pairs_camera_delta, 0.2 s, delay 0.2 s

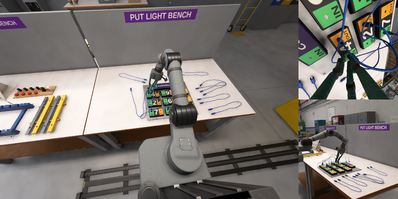R 4 -74 948, -33 78 54, 42 63 -65, 19. Base. Head -8 55. Camera 784, 0 -57 -82

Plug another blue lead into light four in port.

position x=+2 y=-4 z=-4 rotation rx=+0.3 ry=+0.5 rz=-0.5 grip=+9 | base forward=+0 left=+0 turn_left=+0.0 | head pan=-0.2 tilt=+0.0
